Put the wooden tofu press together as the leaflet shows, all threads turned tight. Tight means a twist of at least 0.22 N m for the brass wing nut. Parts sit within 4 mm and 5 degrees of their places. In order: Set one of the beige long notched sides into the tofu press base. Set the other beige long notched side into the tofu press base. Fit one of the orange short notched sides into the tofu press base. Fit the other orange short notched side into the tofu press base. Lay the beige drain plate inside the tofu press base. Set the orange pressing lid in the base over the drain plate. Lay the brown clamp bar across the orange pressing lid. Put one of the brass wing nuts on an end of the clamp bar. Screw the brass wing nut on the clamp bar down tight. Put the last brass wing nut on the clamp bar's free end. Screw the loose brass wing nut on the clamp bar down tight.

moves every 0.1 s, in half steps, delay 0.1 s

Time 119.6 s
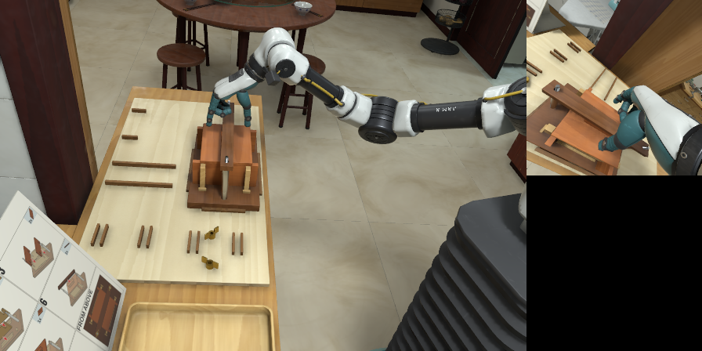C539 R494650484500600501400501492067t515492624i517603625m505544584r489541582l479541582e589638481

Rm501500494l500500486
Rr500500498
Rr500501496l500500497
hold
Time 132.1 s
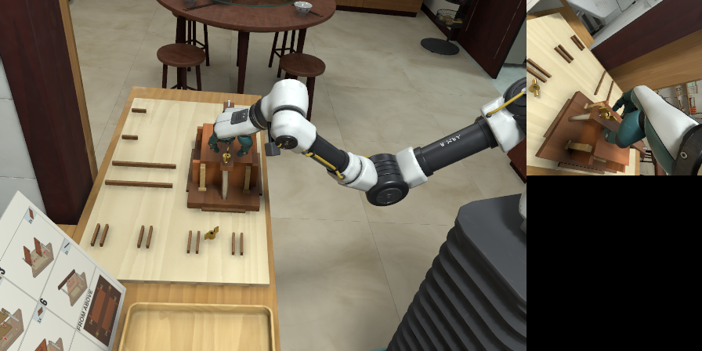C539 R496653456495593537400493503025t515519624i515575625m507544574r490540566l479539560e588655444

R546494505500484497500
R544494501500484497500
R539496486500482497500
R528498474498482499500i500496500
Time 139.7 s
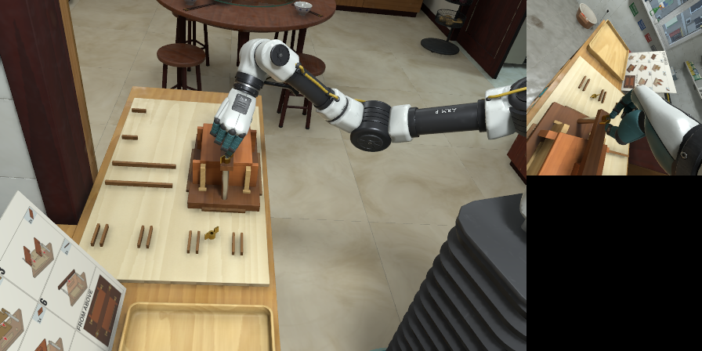C539 R496651453473596504486500401007t515527624i517555622m506544573r490540565l479539559e580636469

R495520493500540494500i497521505
R494520495500542494500i497523505
R492520493500544494500t501501500i497525504
R490520494498544493500t501502500i496527504
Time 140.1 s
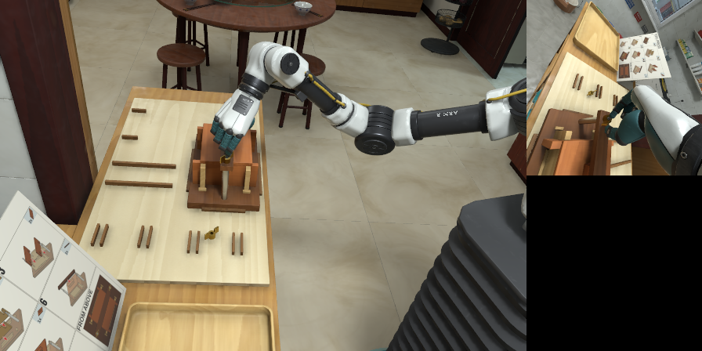C539 R497651453477597509461500408009t514526624i517556623m506544574r490540566l479539560e584641470

R488520495498544493500t502503500i496528504
R488520495500544494500i496530504
R487520497498544496500t502504500i495532504
R486522498498544496500i495534503
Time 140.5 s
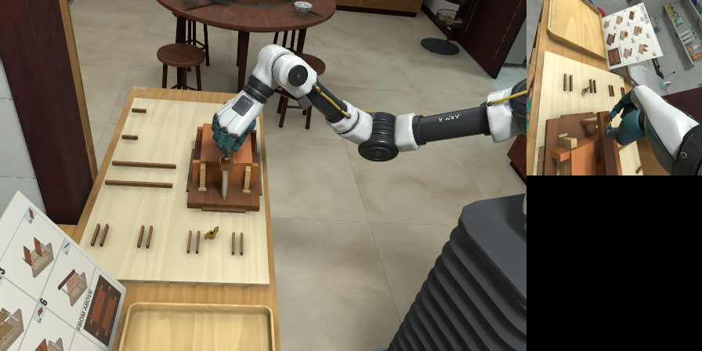C539 R497651453483598514436500423009t515526625i517557623m506544575r490540566l479539560e585644467

R484522500498544496500t501504500i494536503
R486522501498546496500i494538502
R485522503497546495500t499500500i494539502
R485524505497542495500t499498500i493540501
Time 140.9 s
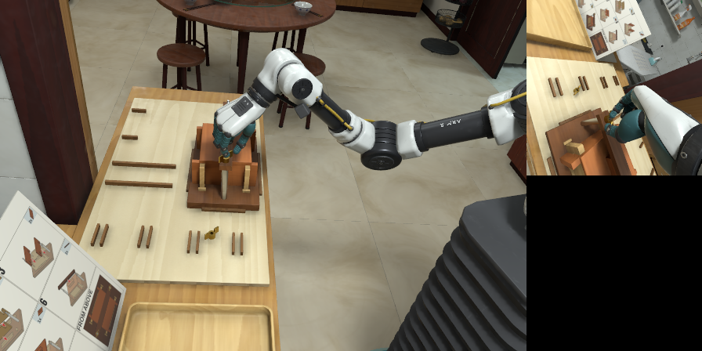C539 R497650452488598515417498444006t516530625i516558625m506544575r490540566l479539560e585647463

R486526507500526494500
Ri494539500
Ri494537499
Ri495536499
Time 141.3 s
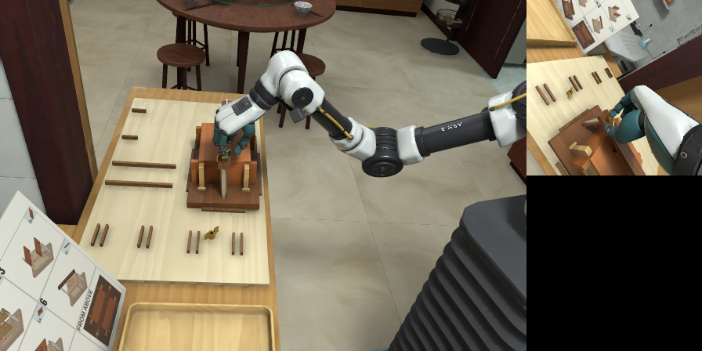C539 R497650452490598516410498457009t515528625i516559626m506544575r490540566l479539560e585648460

Ri495536500
hold
Ri494538502
R491520508
R495514506501502498500i493539502
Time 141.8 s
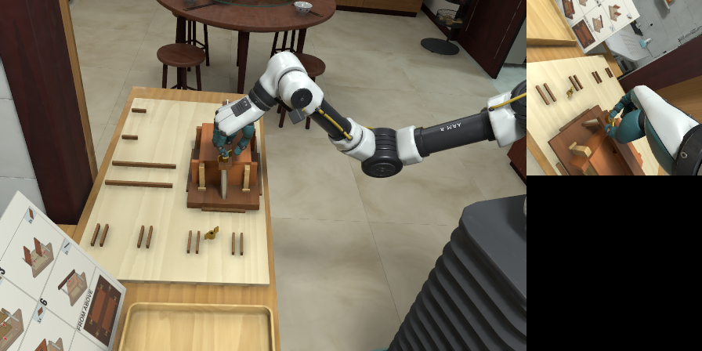C539 R497650452491598516410498457008t515528625i516557623m506544575r490540566l479539560e585648460

R497510503
R499506502501500498500i494538501
R500504500
R500502497500500500500i495532499
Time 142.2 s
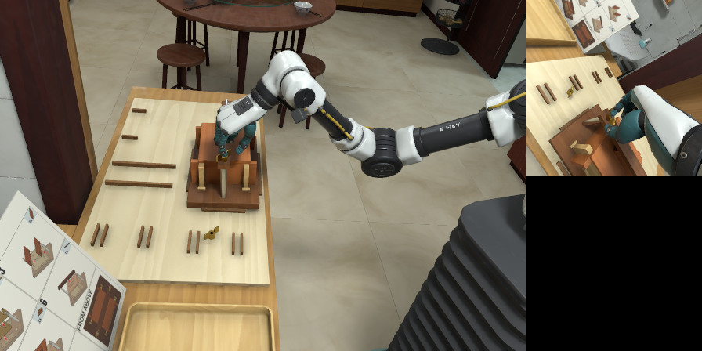C539 R498649452490598516410498456012t515528625i515566627m506544575r490540566l479539560e586649461

R500498494i496528498
R497492495i496525498
R495486493i497523498
R495480493i497519499
